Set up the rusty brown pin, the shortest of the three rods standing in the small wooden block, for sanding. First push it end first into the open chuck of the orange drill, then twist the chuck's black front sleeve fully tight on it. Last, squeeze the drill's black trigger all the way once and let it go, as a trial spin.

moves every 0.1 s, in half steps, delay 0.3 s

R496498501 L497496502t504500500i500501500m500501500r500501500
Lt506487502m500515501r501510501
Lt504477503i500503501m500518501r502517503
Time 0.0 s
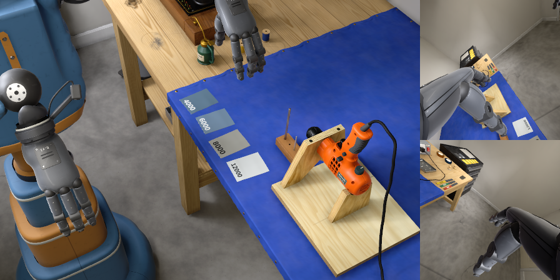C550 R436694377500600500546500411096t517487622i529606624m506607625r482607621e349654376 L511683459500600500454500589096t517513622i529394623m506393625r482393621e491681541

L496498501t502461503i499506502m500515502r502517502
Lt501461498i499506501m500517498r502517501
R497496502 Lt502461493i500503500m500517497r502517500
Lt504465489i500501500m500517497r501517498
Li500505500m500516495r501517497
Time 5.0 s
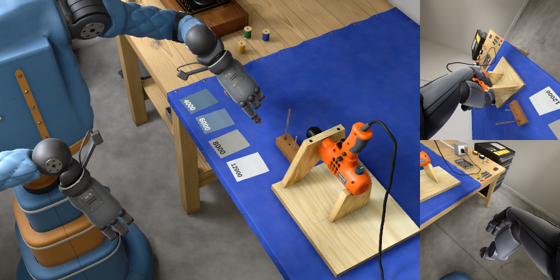C550 R448739396507593537564524427035t517519624i526571625m506572625r485571621e351686376 L525735469543587524446504584000t526442615i527412625m506465577r488467568e478728544

R522542540523488492500t500501500i500498500m500498500 L533562502513494469500
R522542540523488492500t500505499i500497499m500498499 L534564504513494469500
R523542542523488492500t501517495i499492497m500495498 L536564503513494469500
R522544540523488492500t500499500i500501500m500500501 L534562501513494469500
R522544540523488492500t501508498i500497500m500498500 L536562500513494469500
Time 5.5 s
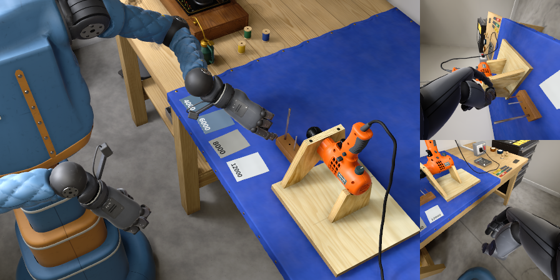C550 R454750407508583556573533440020t517527623i525563624m506566624r486566621e355700379 L535751470562569538442507581000t526442615i527412625m506465577r488467568e472733545

R523544542523488492500t499492503i501506502m500502501 L539564501513494469500e490532463
R521542542523488492500 L540564502513494469500e491530458
R517532532517490493500e527526540 L534548504511496476500
R510520522511494495500e522508526 L523530506507498486500
R502508511 L512512507
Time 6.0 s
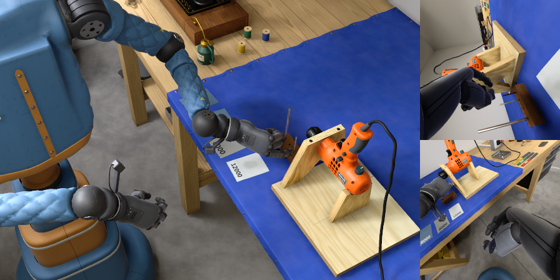C550 R462762419505567574582539459011t518534622i525561624m506564624r486566621e360714389 L546770470575543550440513579000t526442615i527412625m506465577r488467568e468742538

L501500502501500497500
hold
hold
hold
hold
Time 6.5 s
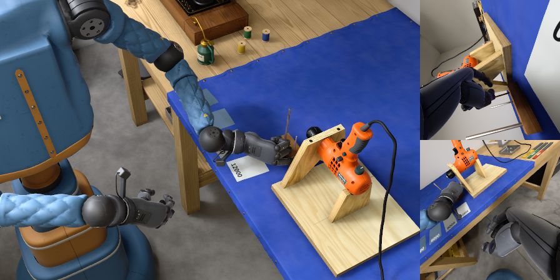C550 R465768425503559581585540467020t516529624i525565624m506565624r486566621e364718395 L552778471579530554441516579000t526442615i527412625m506465577r488467568e467745533

L499496503
R494494502 L499496503
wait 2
L498496501
hold
L497498502
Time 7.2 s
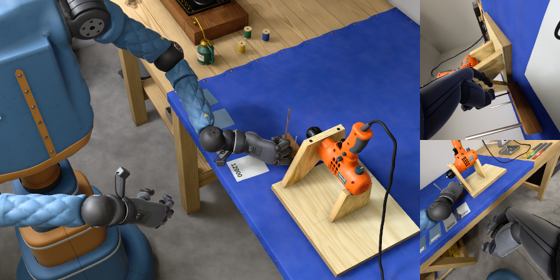C550 R464767424504559580585540467020t516529624i525565624m506565624r486566621e364718394 L553778471579530554440516579000t526442615i527412625m506465577r488467568e467745533

L496502508
L502506513
L516508521
L526508524t500500499
L522506522
L514504514
L508500509t500499499
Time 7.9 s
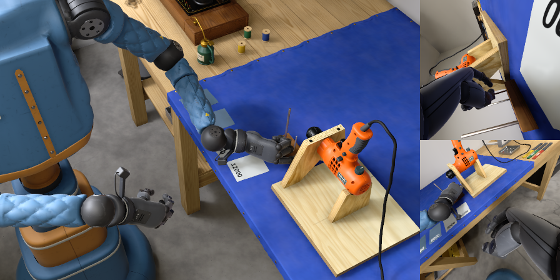C550 R464767424504559580585540467020t516529624i525565624m506565624r486566621e364718394 L554779473579530554440516579000t526442615i527412625m506465577r488467568e467745534

L506496501
Lt500499499
hold
hold
Lt500501500
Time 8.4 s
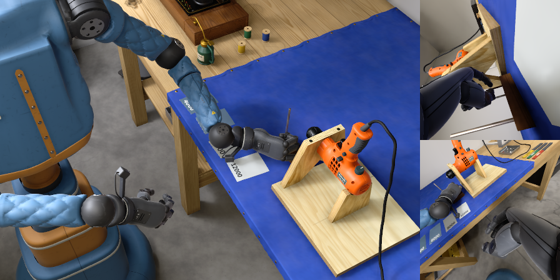C550 R464767424504559580585540467020t516529624i525565624m506565624r486566621e364718394 L559781477579530554440516579000t526441613i527412625m506465577r488467568e468744534

hold
hold
L496498501
hold
hold
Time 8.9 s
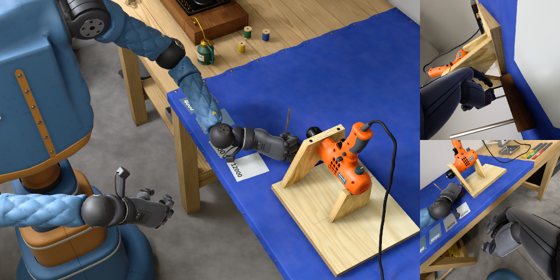C550 R464767424504559580585540467020t516529624i525565624m506565624r486566621e364718394 L559781477579530554440516579000t526441613i527412625m506465577r488467568e468744534

hold
L499496503
hold
hold
hold
Li499506500
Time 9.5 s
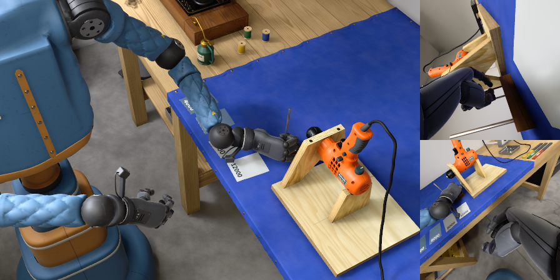C550 R464767424504559581585540467020t516529624i525565624m506565624r486566621e364718394 L559781477579530554440516579000t526442613i527412625m506465577r488467568e468744534

Li500504501
hold
Li500503501
Lt500499499i500505500
Lt500498499i499505500
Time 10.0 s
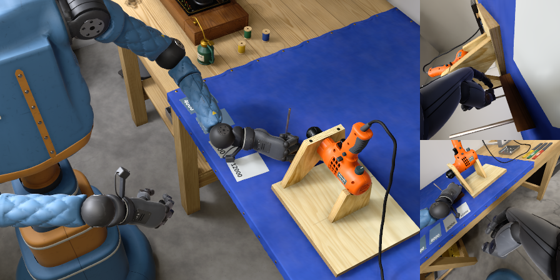C550 R464767424504559581585540467020t516529624i525565624m506565624r486566621e364718394 L559781477579530554440516579000t526442613i527415625m506465577r488467568e468744534

Lt500499500i500505500
Lt500501502i500504500
Lt500502503i500504500
Li500504500
Li500504500
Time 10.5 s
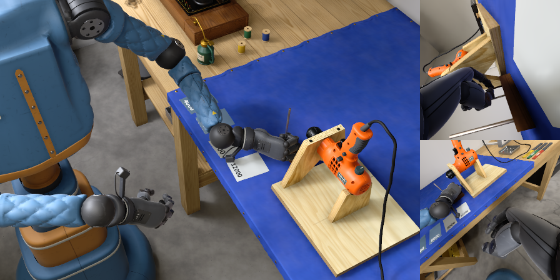C550 R464767424504559581585540467020t516529624i525565624m506565624r486566621e364718394 L559781477579530554440516579000t526440612i526422626m506465577r488467568e468744534

Li500504500
Li500504500
L496494501t499501501i500505500
L496488501t499500501
L498482501
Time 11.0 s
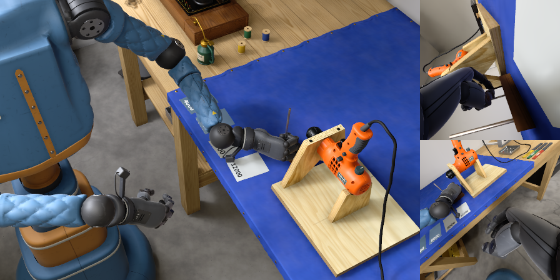C550 R464767424504559581585540467020t516529624i525565624m506565624r486566621e364718394 L559781477579530554440516579000t526443615i526427626m506465577r488467568e468744534

L498478501
L496476501
L497476502t501498499
L496476501
L490476499497498502500
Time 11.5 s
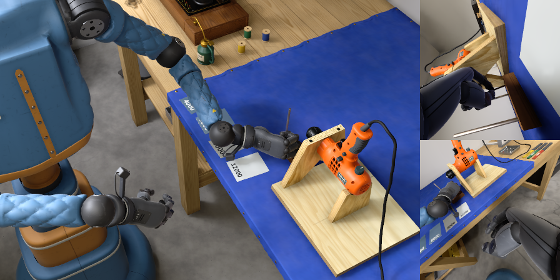C550 R464767424503559581585540467020t516529624i525565624m506565624r486566621e364718394 L559779477579530554440516579000t525444617i526429627m506465577r488467568e469743535

L484476498493494504500
L483478499489490505500
L483478499487488506500
L483476499484486508500e500504493
L484476501481486511500
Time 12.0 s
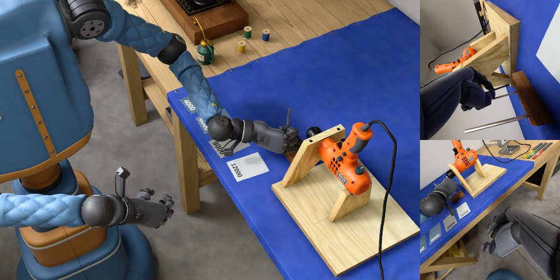C550 R464767424503559581585540467020t516529624i525565624m506565624r486566621e364718394 L558773477577533554439517577000t525444617i526429627m506465577r488467568e469742537

L487476502479484512500
L488476503476482511500
L489474502476482511500
L491476504476482514500
L493476504476480514500
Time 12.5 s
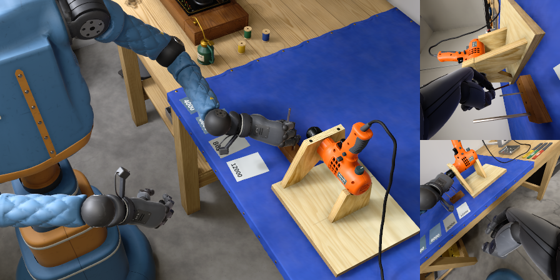C550 R464767424503559580585540467020t516529624i525565624m506565624r486566621e364718394 L553768477566549557427523565000t525444617i526429627m506465577r488467568e468743535

L494476506476480514500
L496476505476480514500
L497476507475480517500
L500476507475480517500
L500476507476480514500
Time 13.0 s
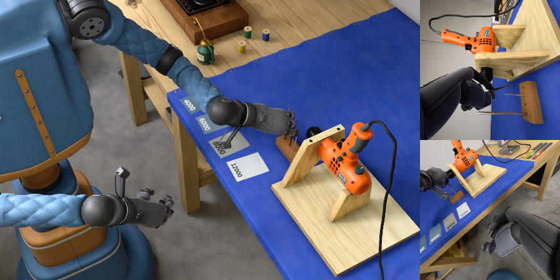C550 R464767424504559581585540467020t516529624i525565624m506565624r486566621e364718394 L551764478550568554415526546000t525444617i526429627m506465577r488467568e467747530

L501476509477480516500
L503478508475480517500e518494473
L503478508475480517500
L504478509478480517500
L504480509478478517500
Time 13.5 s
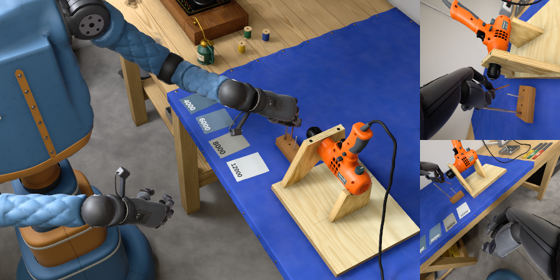C550 R464767424503559581585540467020t516529624i525565624m506565624r486566621e364718394 L551758479526587542404519521000t525444617i526429627m506465577r488467568e469748522

L505482511478478517500
L505484511478478517500
L505484511479478516500
L506484513479478516500
L506486513479476516500
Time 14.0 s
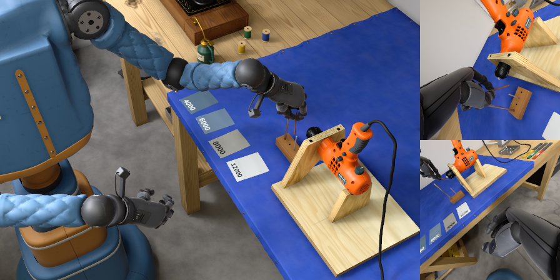C550 R464767424504559581585540467020t516529624i525565624m506565624r486566621e364718394 L552754481504597523400505498000t525444617i526429627m506465577r488467568e474746514

L504488514479476516500
L504490514479476516500
L504494514479476516500
L504498514479476516500
L503500512482476517500
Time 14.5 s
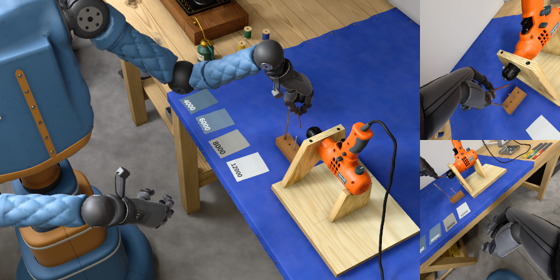C550 R464767424504559580585540467020t516529624i525565624m506565624r486566621e364718394 L554751483486599504403488478000t525444617i526429627m506465577r488467568e479742507

L503502512481476515500
L503506512481476515500
L502510511481476515500
L499512510480476513500
L497514507482480512500
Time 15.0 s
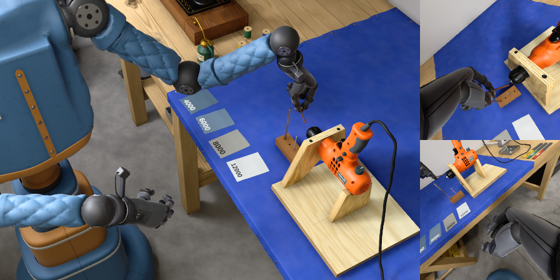C550 R464767424504559580585540467020t516529624i525565624m506565624r486566621e364718394 L556751486472593477416464460000t525444617i526429627m506465577r488467568e483738502

L496514505485482510500
L497514502487484509500
L494514499488488508500
L493512497492492506500
L493504497497496502500
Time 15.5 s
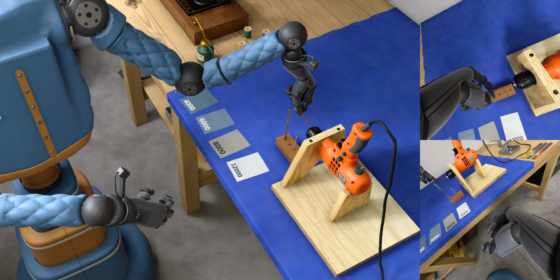C550 R464767424504559580585540467020t516529624i525565624m506565624r486566621e364718394 L556755487467584456430447452000t525444617i526429627m506465577r488467568e484736499

hold
hold
hold
Le503494486
Le503490462
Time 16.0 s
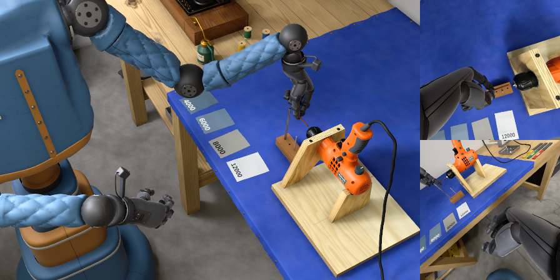C550 R464767424504559581585540467020t516529624i525565624m506565624r486566621e364718394 L555758486467578447437440451000t525444617i526429627m506465577r488467568e484737498

L498496501e503486447
Le505482446
Le503478447
Le504474449
Le504470449
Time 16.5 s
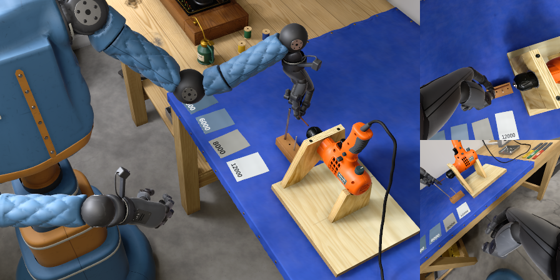C550 R464767424503559581585540467020t516529624i525565624m506565624r486566621e364718394 L556758486467578447437440451000t525444617i526429627m506465577r488467568e484735491

Le504468452
Le504466456
L496496501
Le502490489
hold
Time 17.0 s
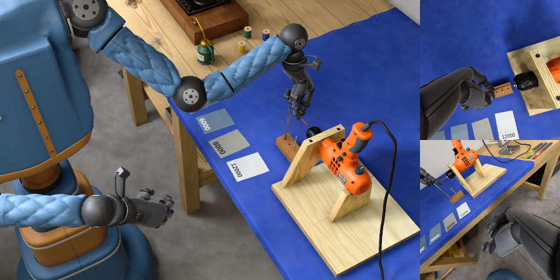C550 R464767424503559581585540467020t516529624i525565624m506565624r486566621e364718394 L556758486467578447437440451000t525444617i526429627m506465577r488467568e485728477

hold
hold
L498498497500502500500
L498498494500504500500
L499496496500504500500
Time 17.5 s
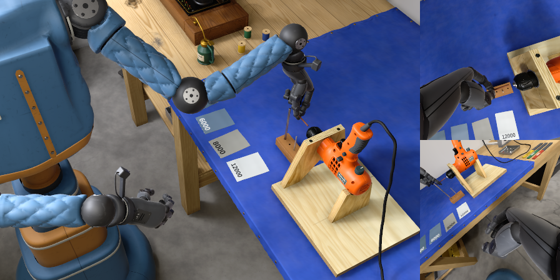C550 R464767424503559581585540467020t516529624i525565624m506565624r486566621e364718394 L556758486467578447437440451000t525444617i526429627m506465577r488467568e485725473

L501496497
L499496498
L497496499
L497496499
hold
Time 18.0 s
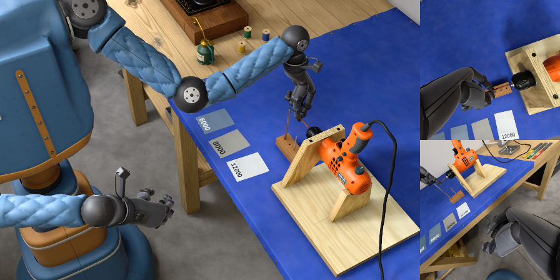C550 R464767424504559580585540467020t516529624i525565624m506565624r486566621e364718394 L556758485465578448436440452000t525444617i526429627m506465577r488467568e486725473

hold
hold
L496496501
hold
L496496498
L499496496
L499496496
L499496496
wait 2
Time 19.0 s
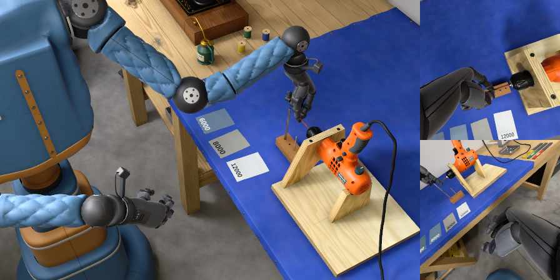C550 R464767424504559581585540467020t516529624i525565624m506565624r486566621e364718394 L556758484466578448436440452000t525444617i526429627m506465577r488467568e486725473

hold
L496498505
L496498508
hold
L497496502
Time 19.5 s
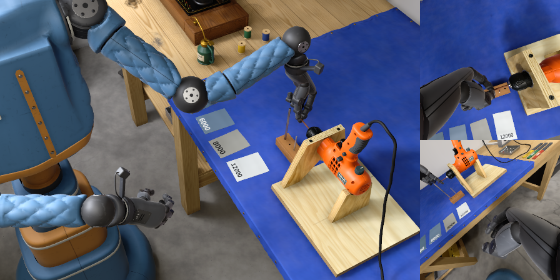C550 R464767424503559580585540467020t516529624i525565624m506565624r486566621e364718394 L557758483466578448436440452000t525444617i526429627m506465577r488467568e486724473

L497496499
hold
L497496499
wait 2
L496494508
L493494512
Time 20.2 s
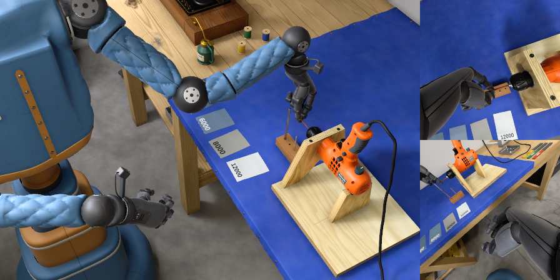C550 R464767424503559581585540467020t516529624i525565624m506565624r486566621e364718394 L557758484466578448436440452000t525444617i526429627m506465577r488467568e486725473

hold
L497496502
hold
L499496498
hold
hold
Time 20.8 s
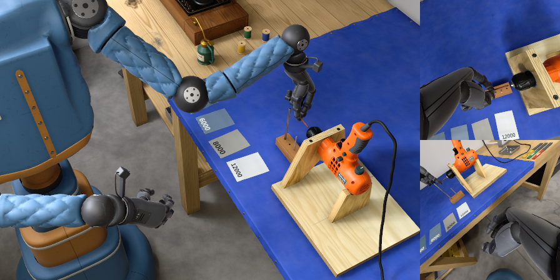C550 R464767424503559580585540467020t516529624i525565624m506565624r486566621e364718394 L556758485466578448436440452000t526444617i526429627m506465577r488467568e486725473

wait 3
L497496499
L496496498
hold
L497496499
hold
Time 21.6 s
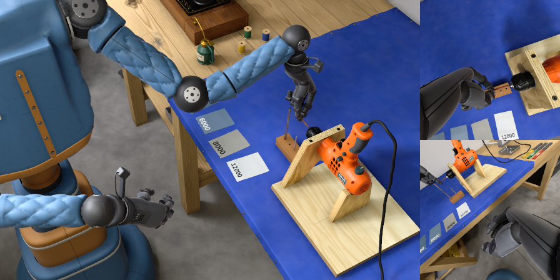C550 R464767424504559581585540467020t516529624i525565624m506565624r486566621e364718394 L557758485466578448436440452000t526444617i526429627m506465577r488467568e486725473

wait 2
L498496501
hold
L497496499
L499496498
L498496497
L499496496
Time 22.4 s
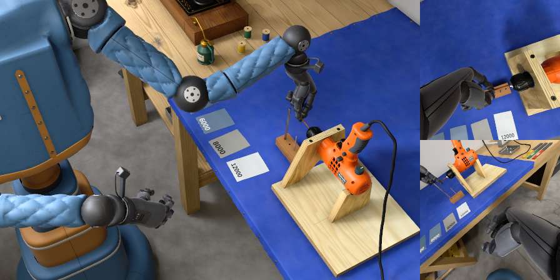C550 R464767424504559581585540467020t516529624i525565624m506565624r486566621e364718394 L557758484466578448436440452000t526444617i526429627m506465577r488467568e486724473

L499496496
hold
hold
L493498504
L491498508
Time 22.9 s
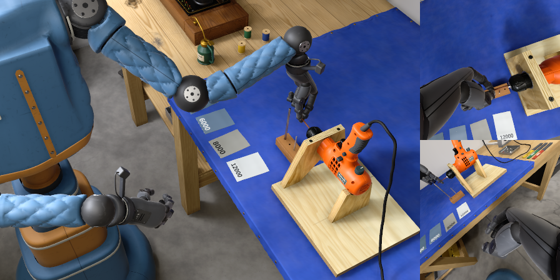C550 R464767425503559580585540467020t516529624i525565624m506565624r486566621e364718394 L557758483466578448436440452000t525444617i526429627m506465577r488467568e486724473

L491496508
hold
hold
L497498499
hold
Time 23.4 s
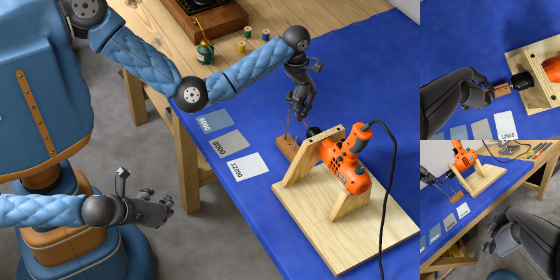C550 R464767424504559581585540467020t516529624i525565624m506565624r486566621e364718394 L556758484466578448436440452000t525444617i526429627m506465577r488467568e486725473

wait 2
L498494501
L500494500
hold
L497496499
hold
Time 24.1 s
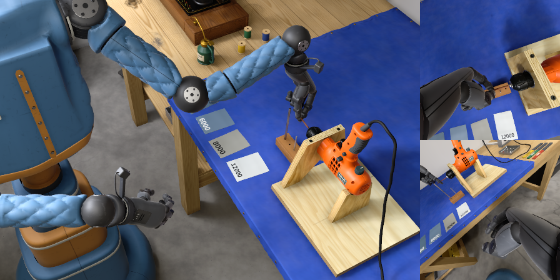C550 R464767424503559581585540467020t516529624i525565624m506565624r486566621e364718394 L557758484466578448436440452000t526444617i526429627m506465577r488467568e486724473

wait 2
L497498499
hold
L497496499
L499496498
L499496498
L499496498
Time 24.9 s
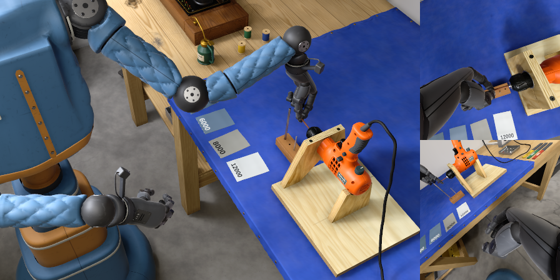C550 R464767424504559581585540467020t516529624i525565624m506565624r486566621e364718394 L557758484466578448436440452000t526444617i526429627m506465577r488467568e486724473

L498496497
L498496497
hold
hold
R497496502
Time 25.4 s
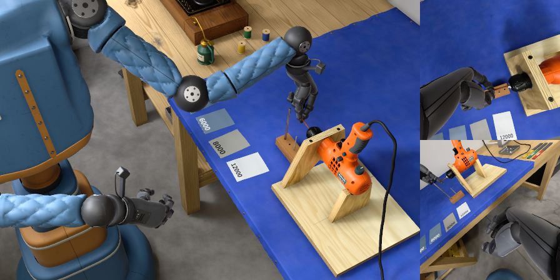C550 R464767424504559580585540467020t516529624i525565624m506565624r486566621e364718394 L557758483466578448436440452000t525444617i526429627m506465577r488467568e486724473

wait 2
L495496503
L493496507
L492496510
L495496511
hold
L497496499
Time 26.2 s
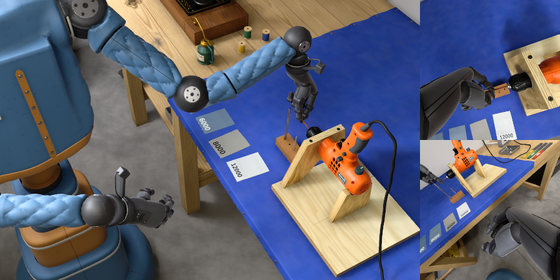C550 R464767425503559581585540467020t516529624i525565624m506565624r486566621e364718394 L557758483466578448436440452000t525444617i526429627m506465577r488467568e486724473

L498496497
L498496497
hold
L497496499
hold
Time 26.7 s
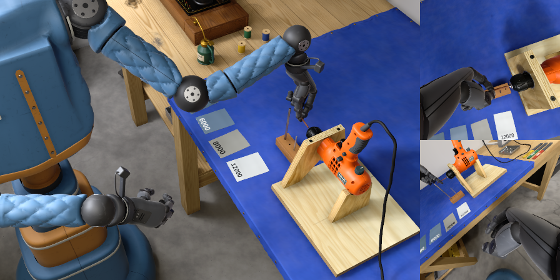C550 R464767425503559580585540467020t516529624i525565624m506565624r486566621e364718394 L557758484466578448436440452000t525444617i526429627m506465577r488467568e486724473

hold
L497496499
L499496498
L499496498
L497496499
L497496499
L499496498
